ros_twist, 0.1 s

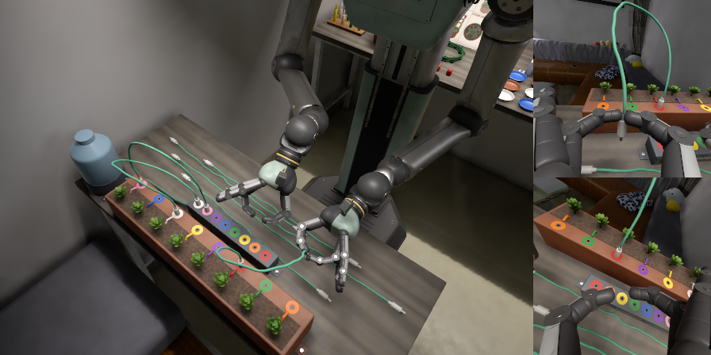R 619 2 141, 79 7 -61, 37 -85 37, 17, tips 0 -18 129, 23 103 129, 0 16 131, -23 102 129. L 627 150 149, 98 -11 -16, -11 -99 3, 1, tips 0 11 129, 23 -94 136, 0 -7 132, -23 -93 137. Base. Camera 967 321 855, -49 -41 -76, -64 77 0

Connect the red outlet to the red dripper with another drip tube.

right_twist: {linear: {x: -0.072, y: -0.117, z: -0.002}, angular: {x: -0.52, y: 0.43, z: 0.26}}
right_gripper: {position: 0.017}
right_thumb: {thumb_x: 0.000, thumb_y: 0.000, thumb_z: 0.000}
right_index: {index_x: 0.000, index_y: 0.000, index_z: 0.000}
right_middle: {middle_x: 0.000, middle_y: 0.000, middle_z: 0.000}
right_ring: {ring_x: 0.000, ring_y: 0.000, ring_z: 0.000}
left_twist: {linear: {x: 0.013, y: -0.105, z: -0.016}, angular: {x: 0.02, y: -0.07, z: -0.04}}
left_gripper: {position: 0.000}
left_thumb: {thumb_x: 0.000, thumb_y: 0.000, thumb_z: 0.000}
left_index: {index_x: 0.000, index_y: 0.000, index_z: 0.000}
left_middle: {middle_x: 0.000, middle_y: 0.000, middle_z: 0.000}
left_ring: {ring_x: 0.000, ring_y: 0.000, ring_z: 0.000}
cmd_vel: {linear: {x: 0.000, y: 0.000}, angular: {z: 0.00}}
